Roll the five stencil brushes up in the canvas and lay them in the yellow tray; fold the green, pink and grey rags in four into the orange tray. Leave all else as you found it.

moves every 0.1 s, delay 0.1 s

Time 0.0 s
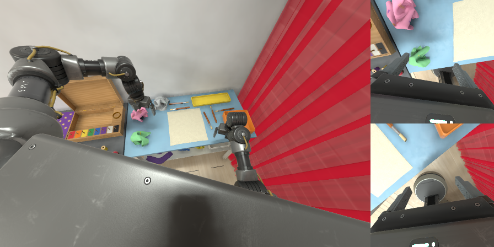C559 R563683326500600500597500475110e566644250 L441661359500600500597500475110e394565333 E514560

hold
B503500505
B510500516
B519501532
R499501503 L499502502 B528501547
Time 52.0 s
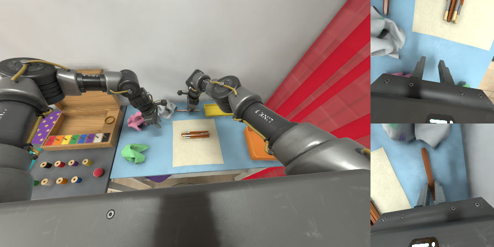C557 R507676386479598503498497600013e541582328 L466655344523597501506500400033e401561317 E495557

R500500500500500500505
hold
hold
R500499500
R500497499
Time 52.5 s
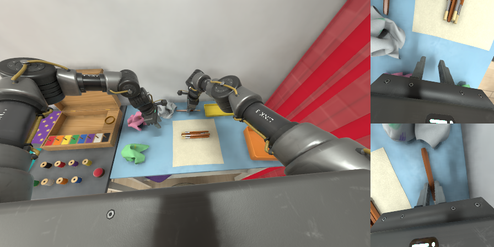C557 R507676386479598503498497600013e541582328 L466655343523597501506500400033e401561317 E495557

R500491498
R501486497
R502482495
R501480492
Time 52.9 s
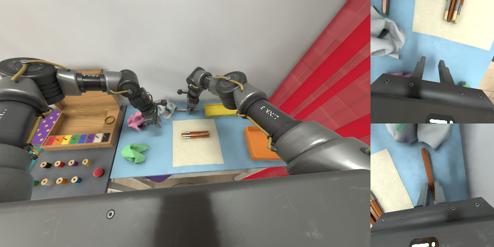C557 R507673385479598503498496600013e545579330 L466655343523597501506500400033e401561317 E495557

R503482484499499500500
R506485476e539483508
R508490467499499501500e544487506
R510494459498499501500
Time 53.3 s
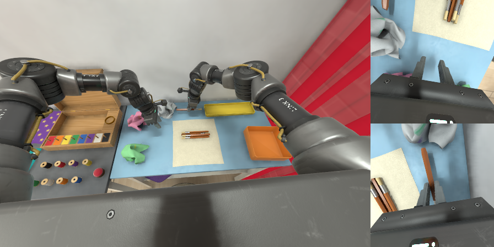C557 R508666379480598503498497600013e559571334 L466655343523597501506500400033e401561317 E495557

R511496456498498500500
R512497456
R511497455498498500500
R511498455
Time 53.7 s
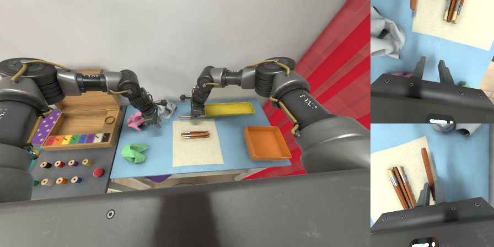C557 R513664362479598501496498600013e576570335 L466655343523597501506500400033e401561317 E495557

R510501458498499500500e522502496
R508506465498499500500e514503497
R505510475
R503513485
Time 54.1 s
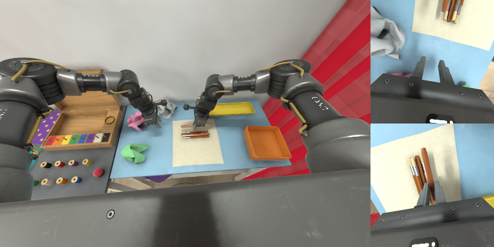C557 R517664345479598499494499600013e586571333 L466655344523597501506500400033e401561317 E495557

R501513493
R500511497
R500507499
hold
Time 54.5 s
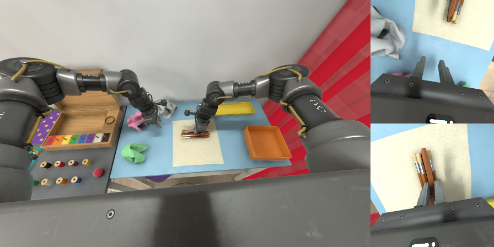C557 R518669340479598498494500600013e586574332 L466655343523597501506500400033e401561317 E495557

R500501500
hold
hold
hold
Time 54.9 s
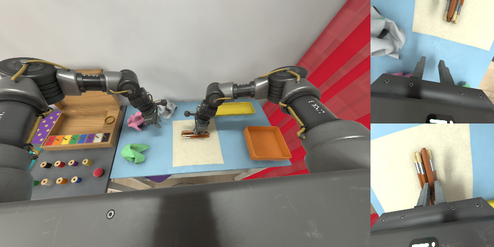C557 R518670340479598499494500600013e586575332 L466655343523597501506500400033e401561317 E495557

R500499500500500500510
R500499500500500500509
hold
hold
hold
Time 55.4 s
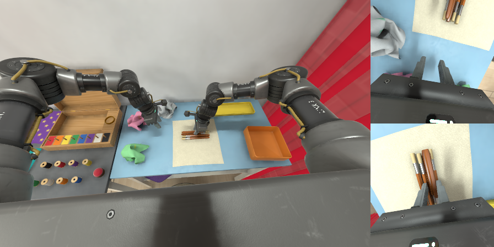C557 R518670340479598499494500600022e586575332 L466655343523597501506500400033e401561317 E495557

hold
hold
R500499500
R500497500
R501492501
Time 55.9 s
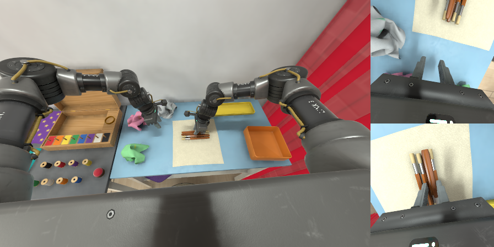C557 R518670340479598499494500600022e586575332 L466655343523597501506500400033e401561317 E495557

R502488502500500499500
R505486506500500498500
R510486512500500498503
R518490521500500496500
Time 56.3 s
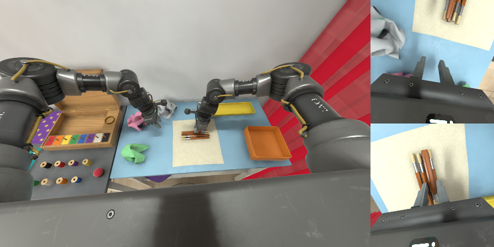C557 R519665342481598499494500600022e587572333 L466655343523597501506500400033e401561317 E495557

R523495528500500494506
R526498532501500493500
R526499531501500494500
R523500527500500494500
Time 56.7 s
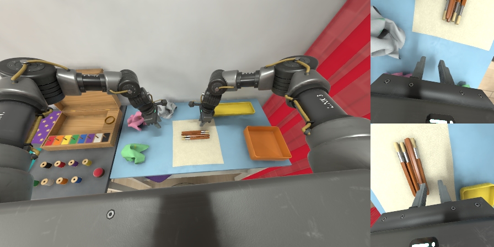C557 R527662353488599499494500600028e587567333 L466655343523597501506500400033e401561317 E495557

R519500523500500495500
R511500514
R507500507501500498503
hold
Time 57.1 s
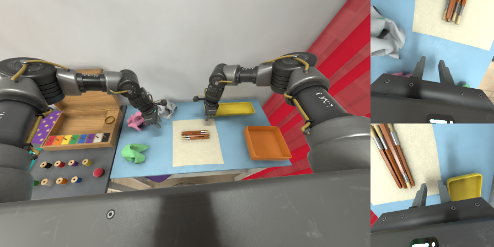C557 R535662362494600499494501600028e586565334 L466655343523597501506500400033e401561317 E495557

hold
hold
hold
hold
R500500500 L502500501500500501500
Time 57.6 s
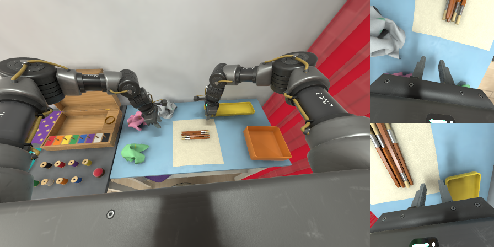C557 R536662363495600500494500600031e585565334 L466655343523597501506500400033e401561317 E495557

R500501500 L504501502500500502503
R500503500 L511504505500500504500
R500506500500500499504 L519507510500500505504
R500510500500500498500e490502502 L526509514500500507500
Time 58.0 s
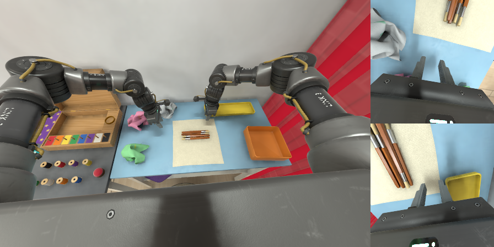C557 R536663363495600500494500600031e586566334 L469656345519598501506500400037e406561319 E495557

R500513500500500498505 L529510515500500509500
R499514500500500498500 L532511517500500510500
R500514500500500498500 L532512517499500509503
R499513500500500498500 L531514516500500507500
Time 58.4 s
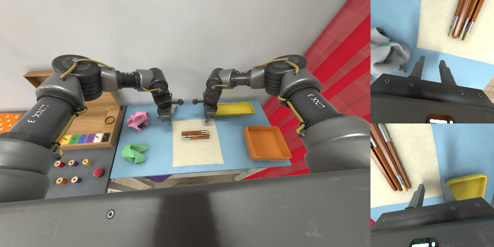C557 R536669363498600499494500600040e582568334 L482660352506600500506500400040e427563324 E495557

R499513499 L528517515500500505500
R499511499501500499500 L525520514501500503500
R500508500 L522522512501500502500
R500506500 L515520509
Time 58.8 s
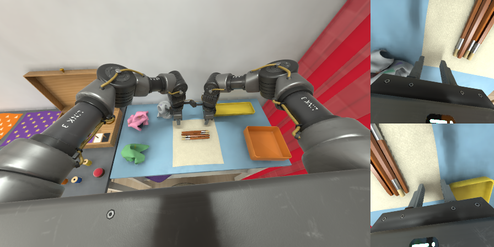C557 R536674363500600500494500600040e579572334 L493668358500600500506500400040e451569323 E495557

R500505500 L509517505
R499504500 L503513502
R499503500 L501510501
L500506501
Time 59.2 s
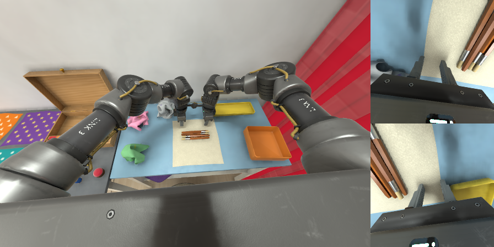C557 R535676363500600500494500600040e578573334 L496675360499600500506500400040e461576319 E495557

L500503500
hold
hold
hold
R500500500 L500501500
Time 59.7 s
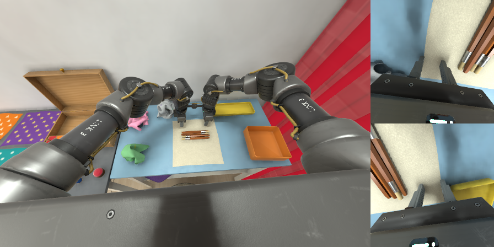C557 R536676363500600500494500600040e578574334 L497676360499600500506500400040e462577319 E495557

R500502500 L500502500
R500503500
R500503500 L500502500
L500503500
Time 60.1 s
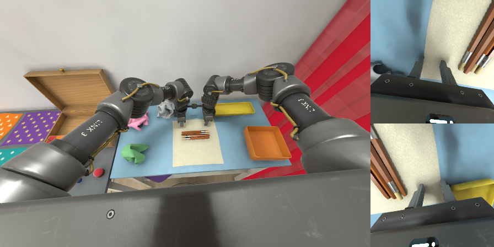C557 R535677363500600500494500600040e578574334 L497677360499600500506500400040e462578319 E495557

L500503500
hold
hold
R500503500499500500493 L500503500500500500493
hold
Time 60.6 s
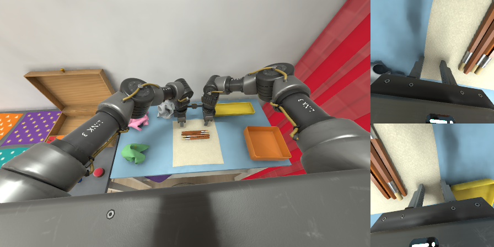C557 R536677363500600500494500600040e578574334 L497677361499600500506500400040e463578319 E495557

hold
hold
hold
hold
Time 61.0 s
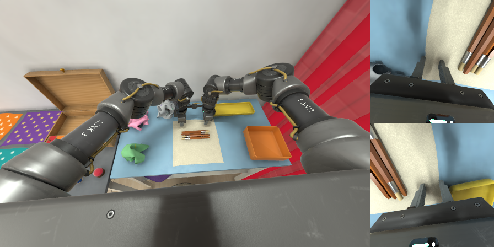C557 R535677363500600500494500600033e577574334 L497677361500600500506500400034e463578319 E495557

R500503499500500500495 L499502500499500500495
hold
L500503500500500500500
hold
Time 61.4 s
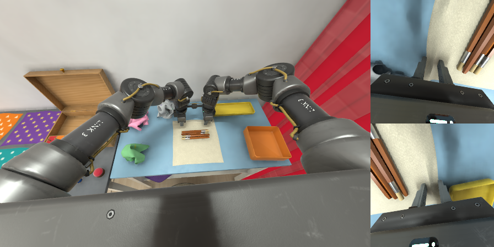C557 R535677363500600501494499600028e578574334 L497677361500600500506500400029e463578319 E495557

R500503499499499500495 L499502500500500500495
hold
R501503500
L500503500
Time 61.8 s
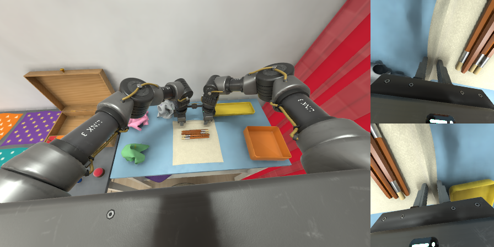C557 R535677363500600500493500600024e578574334 L497677361500600500506500400024e462578319 E495557

R501502500500500500494 L500503500500500500494
R501503500
hold
hold
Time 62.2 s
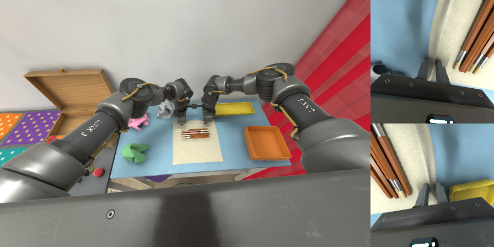C557 R535677363500600500493500600018e578574334 L497677361500600501506501400019e462578319 E495557

R501503500499500499495 L499502500499500500495
hold
L499503500
hold
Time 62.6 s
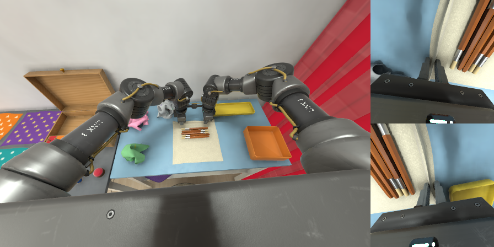C557 R535677363500600500493500600013e577574334 L497677361500600500506500400014e463578319 E495557

R500503499500500500496 L499503500500500500496
hold
hold
hold
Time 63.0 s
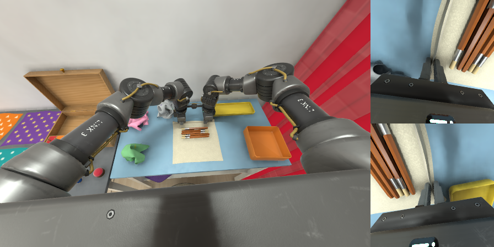C557 R535677363500600500493500600009e577574334 L497677361500600500506500400010e462578319 E495557

R501503499499500500497 L500502499500500501497
hold
L500503500
hold
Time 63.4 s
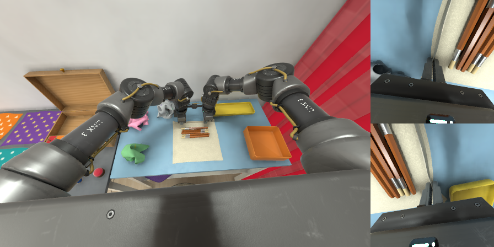C557 R535677363500600500493500600005e577574334 L497677361499600500506500400005e463578319 E495557

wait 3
R500504500 L499502500
hold
R501503500 L500503500499500500495
hold
L500503500500500500500
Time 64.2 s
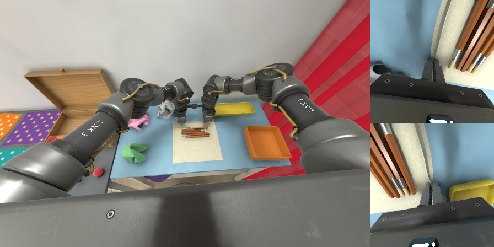C557 R535677363500600500493500600004e577574334 L497677361499600500506500400005e463578319 E495557

hold
hold
L499502500
hold
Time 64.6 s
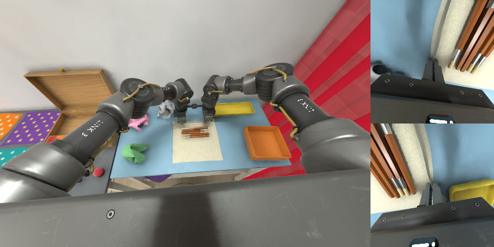C557 R535677363500600500493500600004e577574334 L497677361500600500506500400003e463578319 E495557

hold
L499503501
hold
hold
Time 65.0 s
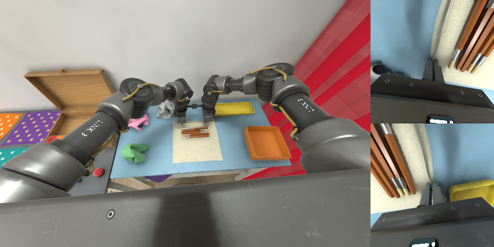C557 R535677363500600500493500600004e577574334 L497677361500600500506500400003e463578319 E495557

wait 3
L499502500
hold
L500503501
hold
hold
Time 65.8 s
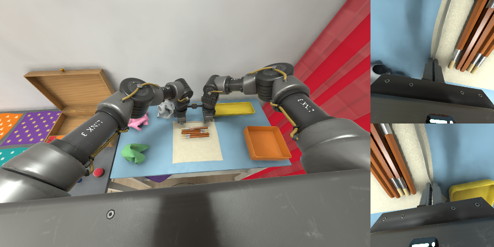C557 R535677363500600500493500600004e577574334 L497677360500600500506500400003e463578319 E495557

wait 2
R500504500
hold
R501503500 L499502500
hold
L499503501
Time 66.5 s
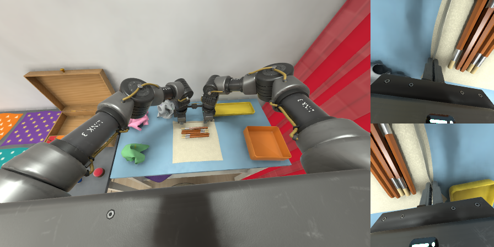C557 R535677363500600500493500600004e577574334 L497677360500600500506500400003e463578319 E495557

hold
hold
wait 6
R500504500
hold
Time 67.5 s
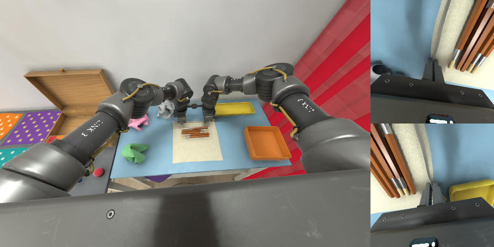C557 R535677363500600500493500600004e577574334 L497677361500600500506500400003e463578319 E495557

R501503500
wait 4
L499502501
hold
hold
L499503500
hold
hold
hold
R500504500
hold
hold
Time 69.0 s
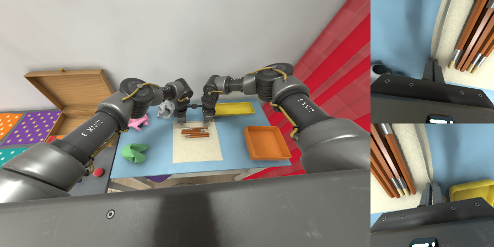C557 R535677363500600500493500600004e577574334 L497677361500600500506500400003e462578319 E495557

R501503500 L500502500
R501502499 L500501500
R501499498500501500500 L500498498
R501496496 L499494497
R501492494501500501495 L500491495500499499500
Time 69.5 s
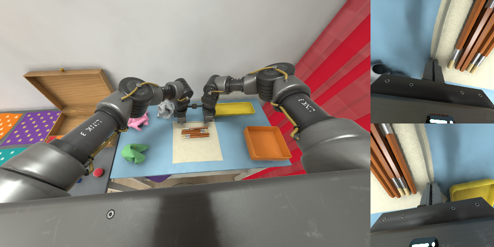C557 R536676362500600500494500600003e578574334 L497676359499600500506500400002e462577319 E495557

R500489493 L500490493
R500489492502500501500 L500490492502500499500
R501491491503500501500 L500490491503500499500
R501492490503500501500 L501491490503500499500
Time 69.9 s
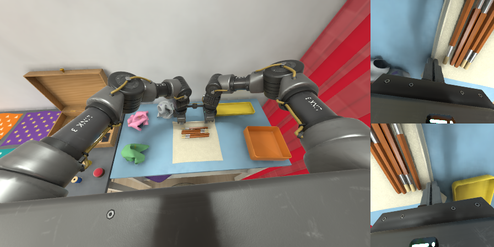C557 R536672359499600502494498600002e582571334 L497672357501600502507502400002e456574321 E495557

R501492490503500502500 L501491490503500499500
R501491490504500502500 L500491490504500499500
R501491490504500502500 L500491490504501499500
R500492490503500502500 L500492490504501499500
